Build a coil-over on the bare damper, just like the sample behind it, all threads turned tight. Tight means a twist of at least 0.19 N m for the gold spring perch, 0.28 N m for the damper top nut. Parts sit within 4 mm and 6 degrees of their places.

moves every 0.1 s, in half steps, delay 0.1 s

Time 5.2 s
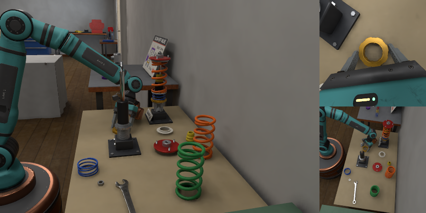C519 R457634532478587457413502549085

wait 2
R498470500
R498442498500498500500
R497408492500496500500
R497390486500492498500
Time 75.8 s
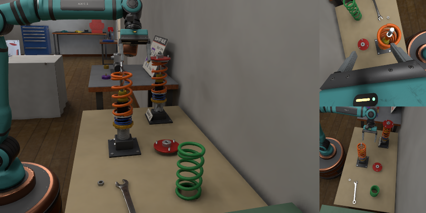C519 R482545505511585449402500480098

R595594489
R575608475500502498460
R556616465500502498460
R542622458500502500460
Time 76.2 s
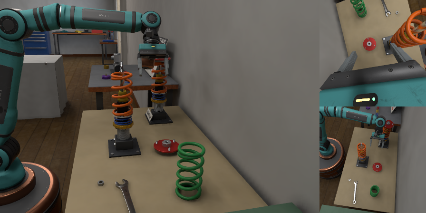C519 R499561504509585448402500483098

R536624455
R534628455500500500500
R535626453500500498461
R532622457
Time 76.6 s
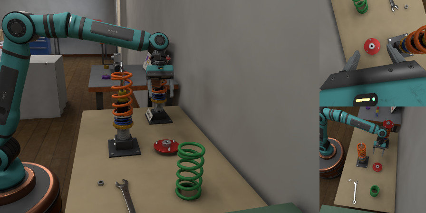C519 R507582497508585448401500484067

R528612460
R521600470500500500500
R514584481
R507568489
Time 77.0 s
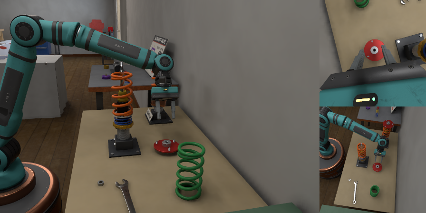C519 R512602490509585448401500484050

R503550494
R498530498
R498514500
hold
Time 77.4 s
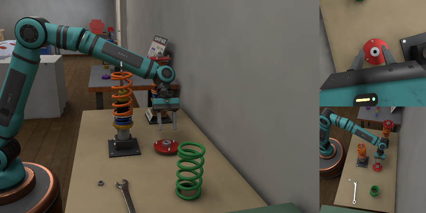C519 R513613488509585448401500484050

hold
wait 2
R498522500
R498546500
R498564500
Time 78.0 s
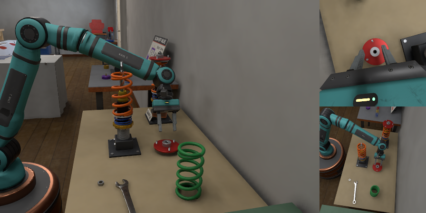C519 R513614488509585448401500484050

R498562502
R496552502
R496540502
R498524500
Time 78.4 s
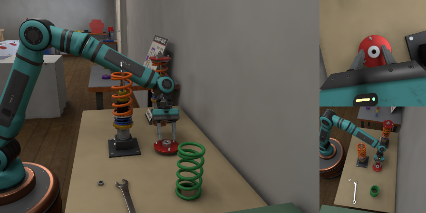C519 R513625488509585448401500484050

R498512500
hold
R498498502500500500483
hold
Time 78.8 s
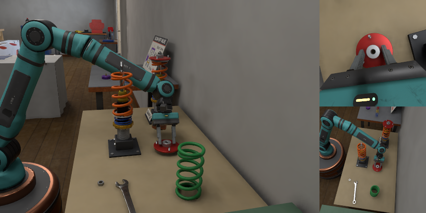C519 R513628488509585448401500484050

hold
hold
hold
R498496500500500500493
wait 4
R498494500
hold
hold
R498468502498500498504
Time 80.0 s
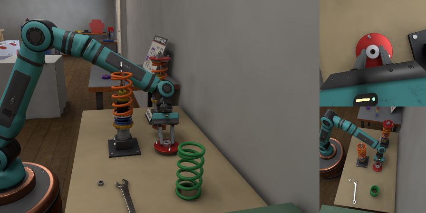C519 R513628488508585448401500484038

R495442506
R489410511
R482392518500500500500
R473376528
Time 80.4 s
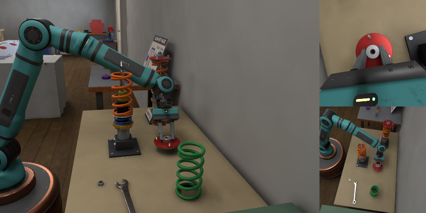C519 R513619489509585447401500484038

R467368535
R462366541
R462364545
R460364544
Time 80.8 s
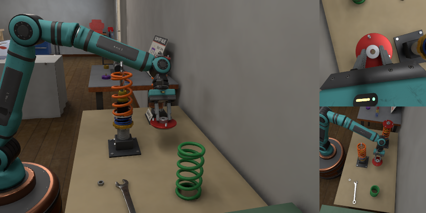C519 R508601494509585448401500484038

R460364544
R460364544
R460366544
R460366544500498500500
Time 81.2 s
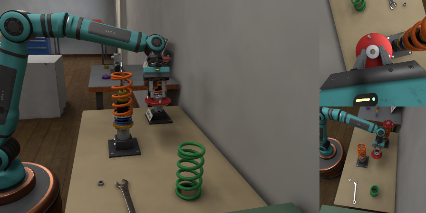C519 R501576502509585448401500484038

R460366544
R458364542
R456364538
R448368521
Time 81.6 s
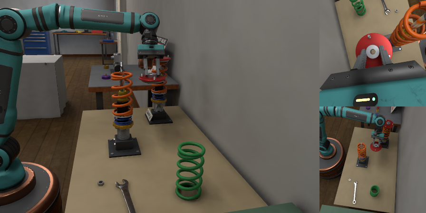C519 R494554510509585448402500482038

R436376498
R425392465
R418412436498498500500
R415432418
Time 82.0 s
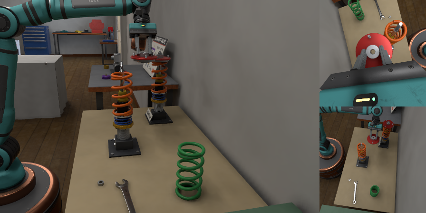C519 R486536510509585448402500482038

R418450412
R425474425500494500500
R437500442500492500500
R455516464500492500500
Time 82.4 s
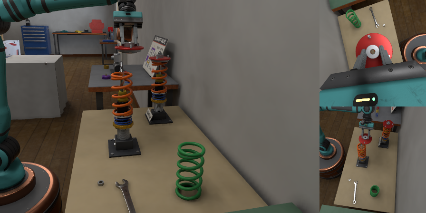C519 R472527496510585448402500481038

R474524481
R489518493
hold
R496498502
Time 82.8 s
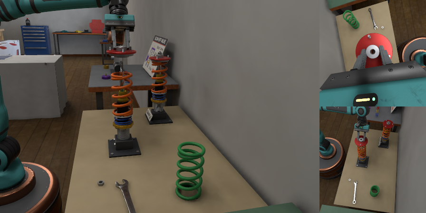C519 R467531491512585448403500477038

hold
hold
hold
R498514500
R498530500
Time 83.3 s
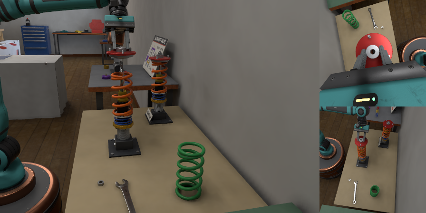C519 R467532491512585449403500477038

R498540500
R496536502
R496530502
R498528502
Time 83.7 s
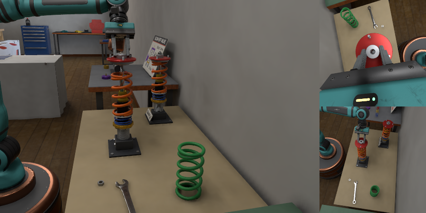C519 R467539491512585448403500477038

R498532502
R498536502
R498536502
R496530502
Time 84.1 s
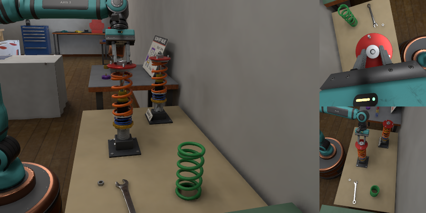C519 R467545491512585448403500477038

hold
hold
R496498500
hold
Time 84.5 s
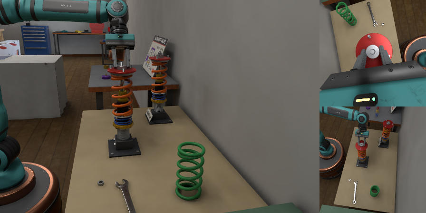C519 R467549491512585449403500477038

hold
R498496502
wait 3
R498498502
hold
hold
R498500502500498500513
hold
hold
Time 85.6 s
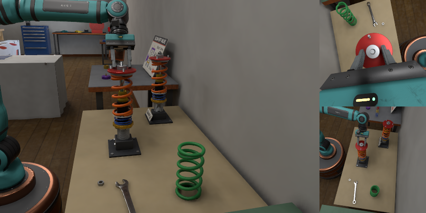C519 R467549491512585448403500477051

hold
R495486508
R492464521
R487438533
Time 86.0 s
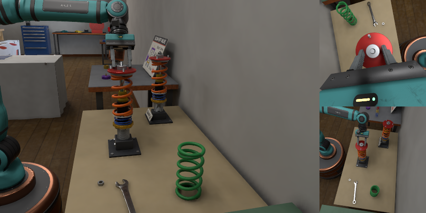C519 R467548491512585448403500477051

R482418542502500500500
R474420522508496503500
R464438480515492507500
R456468432523488512500
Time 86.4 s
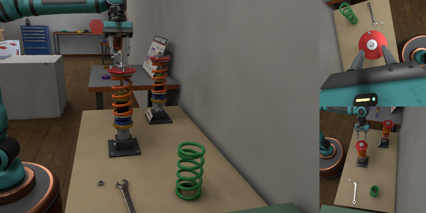C519 R464536497512586451403499475051

R456498397527486515500
R459526384527484515500
R463546380527484513500
R469566387525484510500
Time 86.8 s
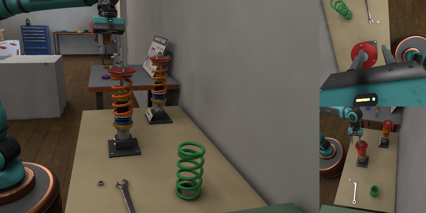C519 R457536480508593465406496467051

R476580393521486508500
R485596406517488508500
R494606417516490506500
R499616426514492505483
